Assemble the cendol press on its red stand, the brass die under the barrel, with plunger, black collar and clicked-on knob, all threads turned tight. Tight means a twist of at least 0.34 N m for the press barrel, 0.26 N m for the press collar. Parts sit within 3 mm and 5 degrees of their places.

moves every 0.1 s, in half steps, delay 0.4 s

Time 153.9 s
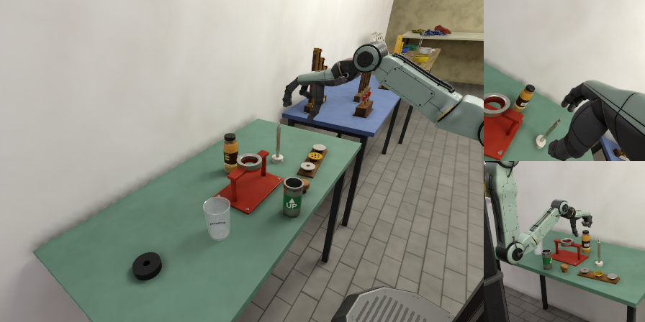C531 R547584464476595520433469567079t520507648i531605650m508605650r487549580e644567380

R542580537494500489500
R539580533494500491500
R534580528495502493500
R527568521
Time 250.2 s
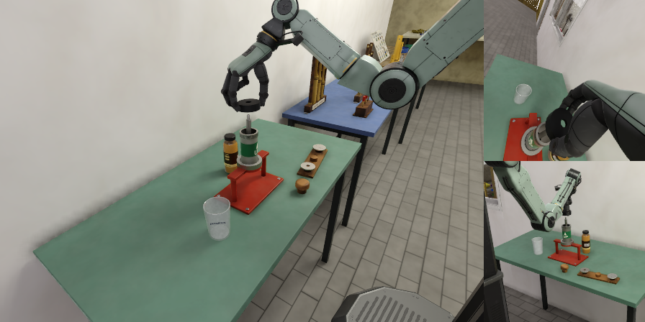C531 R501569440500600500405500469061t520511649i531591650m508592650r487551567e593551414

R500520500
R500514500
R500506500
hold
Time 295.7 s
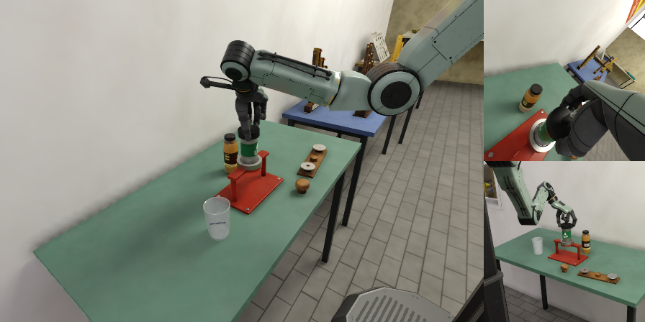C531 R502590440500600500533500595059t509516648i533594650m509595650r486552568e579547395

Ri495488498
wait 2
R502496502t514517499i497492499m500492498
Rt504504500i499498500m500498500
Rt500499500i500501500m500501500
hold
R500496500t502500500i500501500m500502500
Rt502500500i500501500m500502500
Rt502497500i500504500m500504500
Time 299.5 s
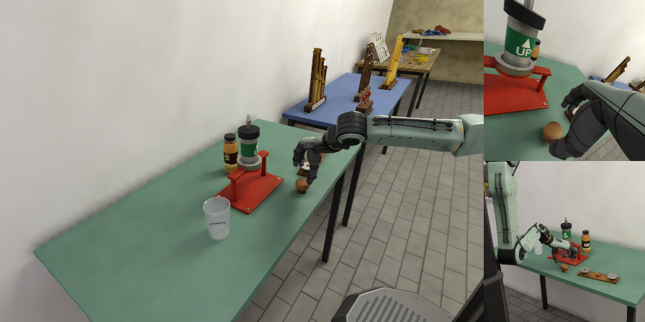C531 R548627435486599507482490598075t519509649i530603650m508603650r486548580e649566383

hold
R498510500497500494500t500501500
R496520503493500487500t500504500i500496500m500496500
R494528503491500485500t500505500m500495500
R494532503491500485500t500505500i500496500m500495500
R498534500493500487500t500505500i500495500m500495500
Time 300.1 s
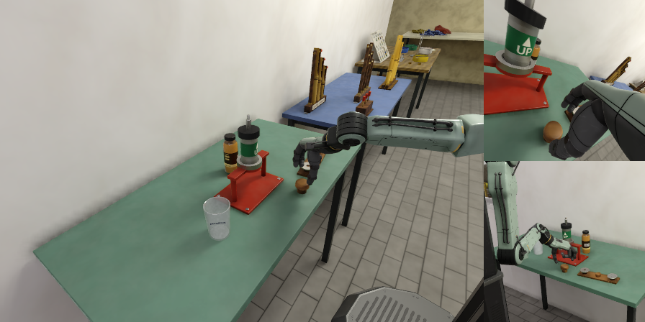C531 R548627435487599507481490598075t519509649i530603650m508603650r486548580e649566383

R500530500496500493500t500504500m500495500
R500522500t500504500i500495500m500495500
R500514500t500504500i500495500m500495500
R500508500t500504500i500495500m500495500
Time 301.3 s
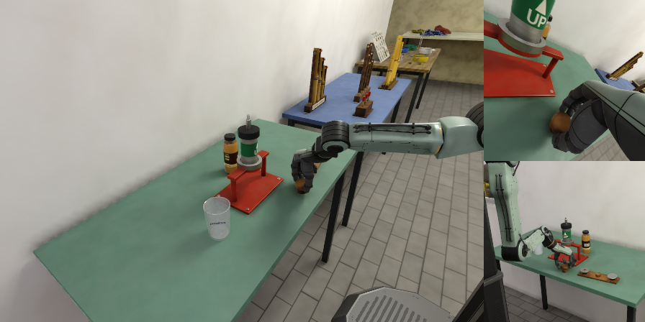C531 R547639435500600500480500598045t519523649i530588650m508587650r486548580e640567385

R498502500t503537489i498486495m499486494r501500496
Rt504540487i498482494m499483493
Rt504539487i498480494m500481493r500500497
Rr500500497
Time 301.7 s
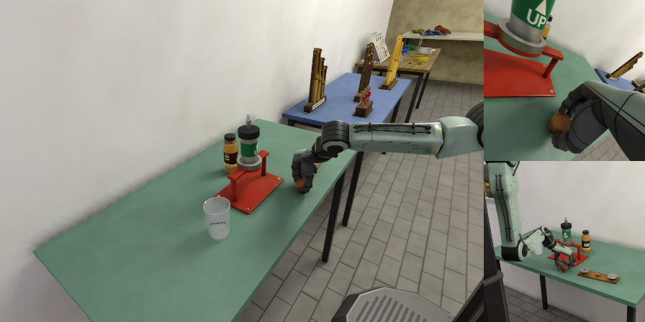C531 R547639435500600500480500598041t519522649i531583650m508583650r486548580e640567385

Rr500500497
R500486500500498500500m499481493r500501497
R498460498502496502500r500501497
R494432499504490507500
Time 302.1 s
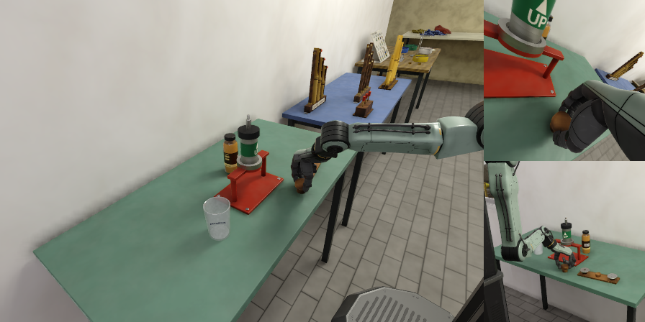C531 R547639435500600500480500598037t520527648i531583650m508583649r487548576e639567385

R488412500507486513500r500501497
R484404501512484520500
R478404500515482524500
R472408501517480523500r500501498
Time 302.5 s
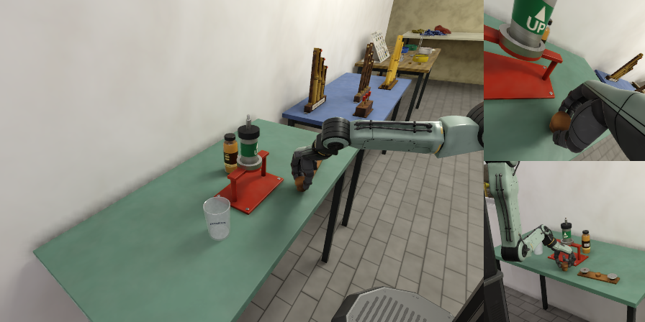C531 R547635435499600500479499598037t520527648i531583650m508583650r487549572e641567385

R466410503516478521500
R460410504513478516500
R454410505508478509500
R450412506507478503500
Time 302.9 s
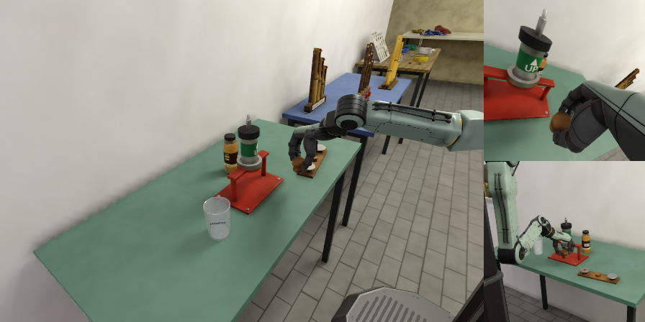C531 R543615436485599508468488594037t520527648i531583650m508583650r487550569e648566383

R446414507506478501500
R442416505503480495500
R440418508500480488500
R440428508496482480500
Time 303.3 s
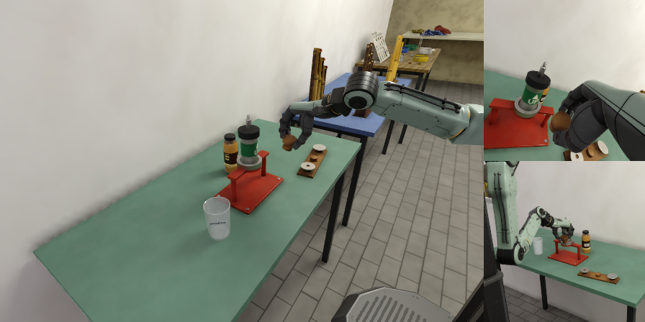C531 R534594437473595513455475586037t520527648i531583650m508583650r487551567e648566383

R443440509493484477500
R446448507491486473500
R444450507489488474500
R442452507489488478500
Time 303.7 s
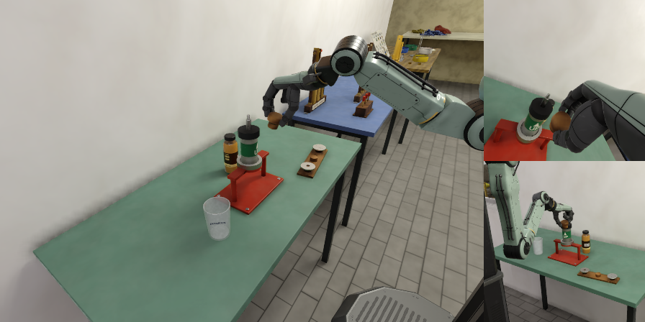C531 R521576438475596512441475577037t520527648i531583650m508583650r487551567e631566387

R450468506495490485500
R464484505498494492500
R480494502
R492496502
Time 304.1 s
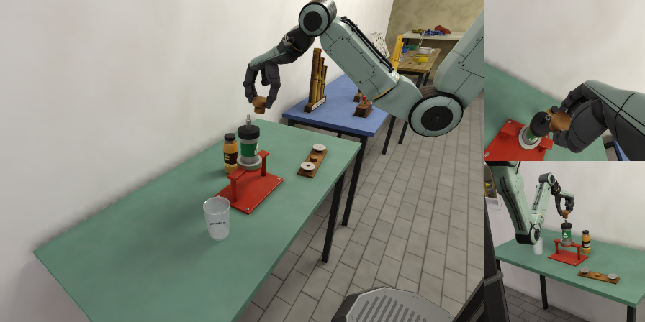C531 R510564439493600503430493571037t520527648i531583650m508583650r487551567e604560397

R498498500
hold
hold
hold
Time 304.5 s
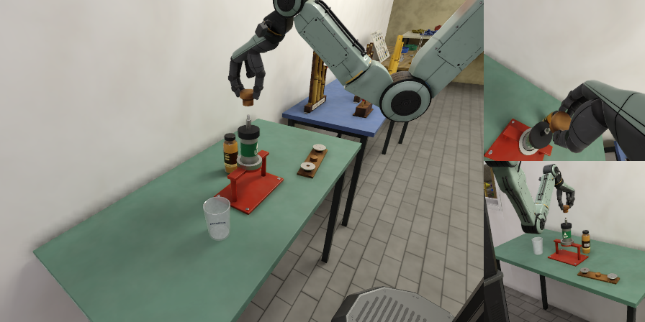C531 R501559440501600500426500567037t520527648i531583650m508583650r487551567e592554401

hold
R502514500
R504528499
R504530497
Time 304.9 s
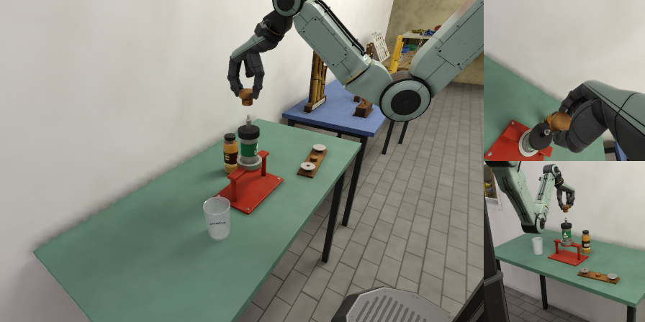C531 R501559441500600500426500567037t520527648i531583650m508583650r487551567e592554401

R502524498
R500520500
R500518500
R500514500
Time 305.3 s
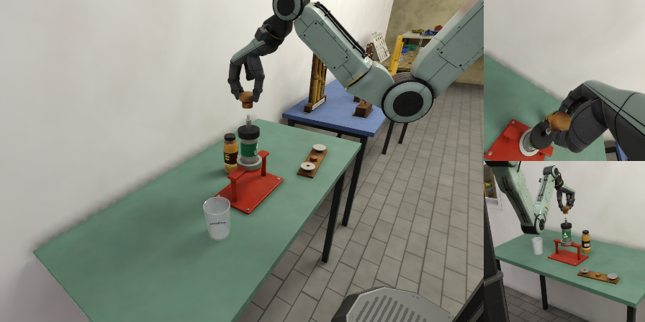C531 R501562440500600500426500567037t520527648i531583650m508583650r487551567e593555401

R500512500
R500512500
R500514500
R500514500
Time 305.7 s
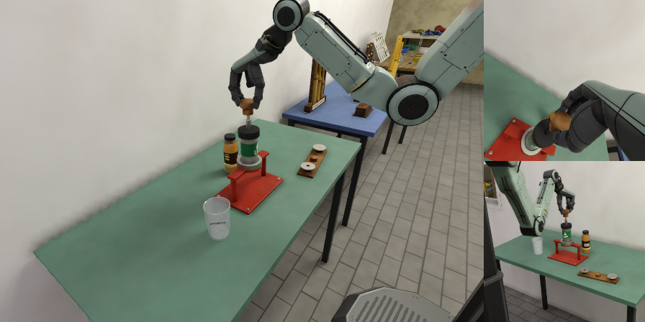C531 R502567440500600500426500567037t520527648i531583650m508583650r487551567e596556400

R500514500
R500514500
R502518500
R502524500
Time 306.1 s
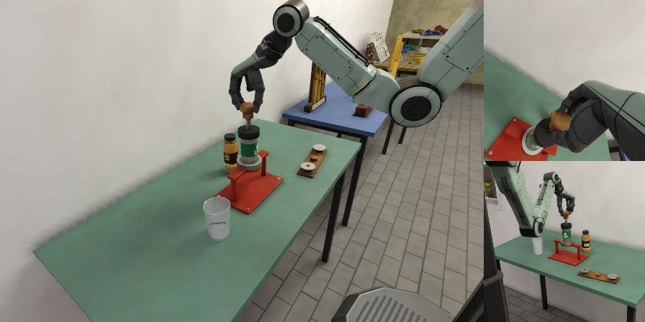C531 R501570440500600500426500567037t520527648i531583650m508583650r487551567e597557399

R500528500
hold
hold
hold
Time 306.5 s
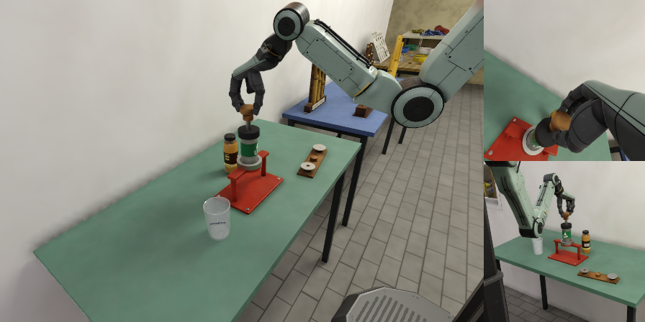C531 R502571440499600501426499567037t520527648i531583650m508583650r487551567e598557399

R500516500
R500502500
R498490502
R500478502
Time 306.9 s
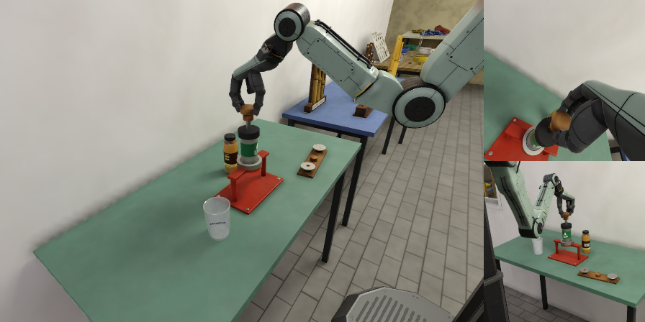C531 R502571440499600501426499567037t519527648i531583650m508583649r487551567e598557399

R502470500
R502472498
R500482500
R498492500
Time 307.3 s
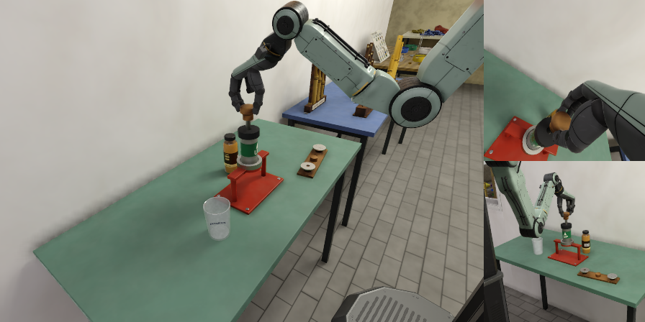C531 R501570440500600500426500567037t519527648i531583650m508583650r487551567e597557399

hold
R500498500
hold
hold
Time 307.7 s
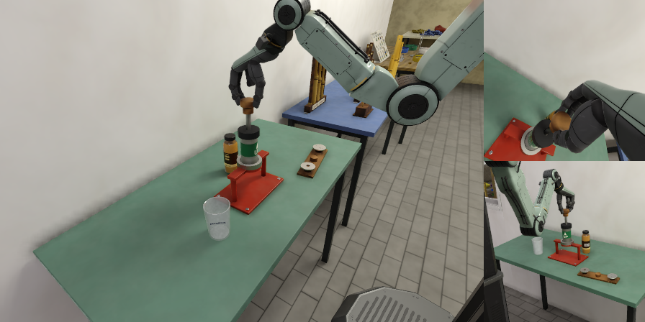C531 R502566440500600500426500567037t519527648i531583650m508583650r487551567e595556400

hold
hold
R500510500
R502518500
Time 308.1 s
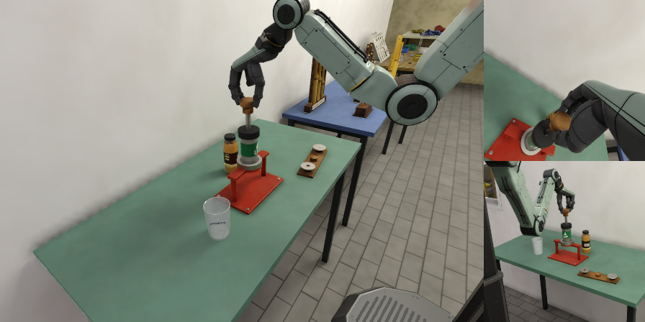C531 R502565440500600500426500567037t519527648i531583650m508583650r487551567e595556400

R502522500
R500518500
R500514500
R500512500
hold
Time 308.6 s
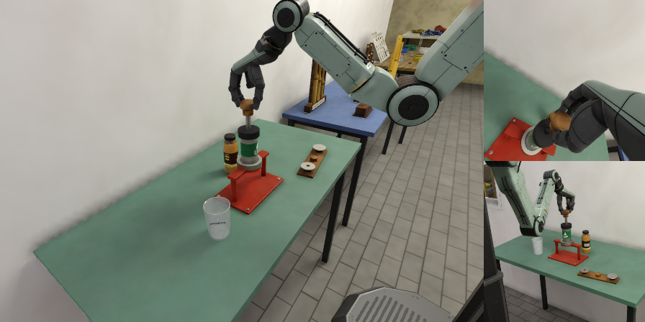C531 R502568440500600500426500567037t519527648i531583650m508583650r487551567e596556400

hold
hold
Rt503530492i498485496m499485495
Rt501510498i499495499m500495498
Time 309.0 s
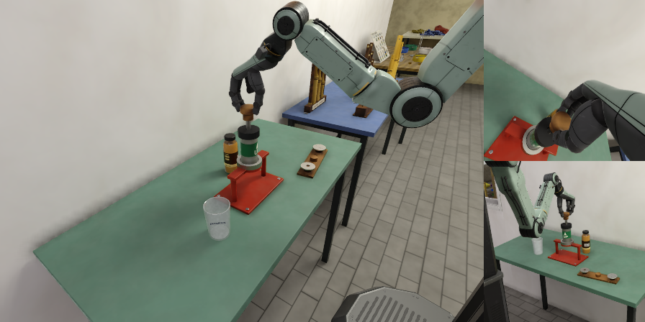C531 R501571440500600500426500567037t519527648i531583650m508583650r487551567e598557399

Rt500499500i500501500m500501500
hold
Ri500501500m500501500
Rt500500499i500501500
Rt500498500i500503500m500503500
R500502500t500494500i500507500m500507500r500499504
